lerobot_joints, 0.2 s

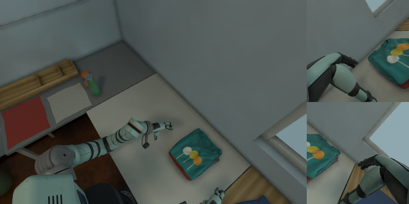R joints 49 56 -29 125 65 -97 91, 532 -180 182, 21 14 -97, 98 2 21, 81, tips 13 -10 103, 18 89 104, 3 90 105. L joints 39 18 -5 124 57 -123 69, 533 163 181, 20 -14 -97, -98 2 -21, 81, tips 13 11 103, 18 -89 104, 4 -90 105. Torso joints 203. Base. Camera 326 -109 980, 28 49 -83, 84 -54 -3
{"right_j1.pos": 48.8, "right_j2.pos": 56.0, "right_j3.pos": -29.5, "right_j4.pos": 125.4, "right_j5.pos": 65.2, "right_j6.pos": -97.2, "right_j7.pos": 90.7, "right_grip.pos": 100, "right_thumb_x.pos": 12.5, "right_thumb_y.pos": -10.3, "right_thumb_z.pos": 103.3, "right_index_x.pos": 18.2, "right_index_y.pos": 88.9, "right_index_z.pos": 104.3, "right_middle_x.pos": 3.5, "right_middle_y.pos": 89.6, "right_middle_z.pos": 105.1, "left_j1.pos": 39.4, "left_j2.pos": 17.8, "left_j3.pos": -4.8, "left_j4.pos": 124.0, "left_j5.pos": 57.4, "left_j6.pos": -123.4, "left_j7.pos": 69.5, "left_grip.pos": 100, "left_thumb_x.pos": 12.6, "left_thumb_y.pos": 10.5, "left_thumb_z.pos": 103.2, "left_index_x.pos": 18.1, "left_index_y.pos": -88.5, "left_index_z.pos": 104.5, "left_middle_x.pos": 3.7, "left_middle_y.pos": -89.6, "left_middle_z.pos": 105.2, "t1.pos": 203.1, "forward.pos": 0.0, "left.pos": 0.0, "turn_left.pos": 0.0}

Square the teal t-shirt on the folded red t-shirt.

{"right_j1.pos": 45.4, "right_j2.pos": 61.0, "right_j3.pos": -26.2, "right_j4.pos": 127.9, "right_j5.pos": 66.5, "right_j6.pos": -95.6, "right_j7.pos": 89.5, "right_grip.pos": 100, "right_thumb_x.pos": 12.6, "right_thumb_y.pos": -10.0, "right_thumb_z.pos": 103.4, "right_index_x.pos": 18.1, "right_index_y.pos": 89.0, "right_index_z.pos": 104.5, "right_middle_x.pos": 3.5, "right_middle_y.pos": 89.1, "right_middle_z.pos": 105.0, "left_j1.pos": 37.8, "left_j2.pos": 19.8, "left_j3.pos": -1.9, "left_j4.pos": 126.8, "left_j5.pos": 60.2, "left_j6.pos": -125.2, "left_j7.pos": 68.8, "left_grip.pos": 100, "left_thumb_x.pos": 12.7, "left_thumb_y.pos": 10.1, "left_thumb_z.pos": 103.5, "left_index_x.pos": 18.0, "left_index_y.pos": -88.8, "left_index_z.pos": 104.4, "left_middle_x.pos": 3.8, "left_middle_y.pos": -89.1, "left_middle_z.pos": 105.1, "t1.pos": 203.1, "forward.pos": 0.0, "left.pos": -0.1, "turn_left.pos": 0.0}
